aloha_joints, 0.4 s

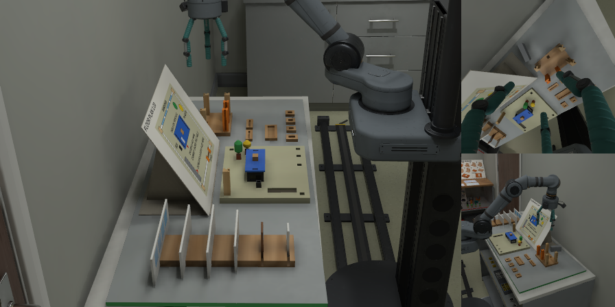R joints 43 -30 33 58 -29 111 127, 582 -163 260, -1 12 -99, 6 -99 -12, 104. Torso joints 702. Base. Camera 334 1670 958, 9 -87 -48, -100 -8 -4
[0.752, -0.530, 0.580, 1.005, -0.513, 1.942, 2.224, 0.82, 0.702, 0.000, 0.000, 0.000]

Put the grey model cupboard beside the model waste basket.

[0.451, -0.146, 0.892, 0.468, -0.683, 2.259, 2.182, 0.82, 0.702, 0.000, 0.000, 0.000]
